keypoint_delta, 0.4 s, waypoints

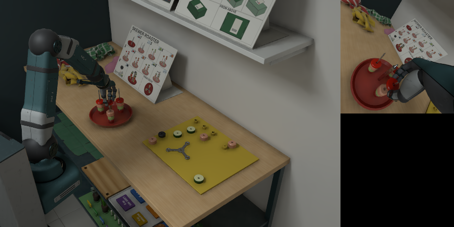R -283 951 1466, 0 100 0, 34 0 94, 32, tips 15 22 124, 24 69 126, 7 69 125. Base. Camera 1081, 0 57 82, 100 0 0

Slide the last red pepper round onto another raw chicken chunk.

R500542500502501504499501495t500500500
